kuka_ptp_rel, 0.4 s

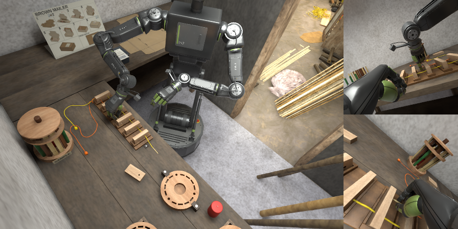R joints 64 53 -82 102 35 -80 91, 523 -305 40, -1 0 -100, 81 -58 -1, 0, tips 15 38 124, 16 55 126, 7 43 73, -10 40 65, -21 39 59. L joints 49 20 -94 114 155 62 -83, 406 -125 77, 41 -49 -77, -76 28 -58, 0, tips 16 -41 124, 24 -50 125, 6 -50 125, -10 -41 60, -22 -40 55. Torso joints 456. Base. Camera 1202 59 1001, -63 -6 -77, -20 97 9

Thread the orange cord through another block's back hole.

R: PTP_REL {A1 -0.06, A2 -0.46, A3 -0.03, A4 -0.14, A5 -0.36, A6 -0.15, A7 0.25}
R: GRIP(0.5)
